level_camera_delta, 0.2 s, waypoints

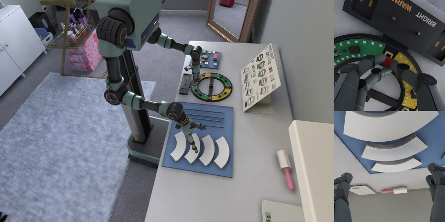R 98 984 604, 52 83 -19, 34 0 94, 126, tips 0 -75 146, 12 74 147, -12 74 147. L 125 1072 1172, -2 100 -6, -23 5 97, 1, tips 0 9 145, 12 -14 147, -12 -3 145. Base. Camera 1121, -6 77 64, 100 8 0

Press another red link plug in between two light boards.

R500500500i500500500m500500500 L500512499500500500499t500491496i500514495m500502499 B500500500
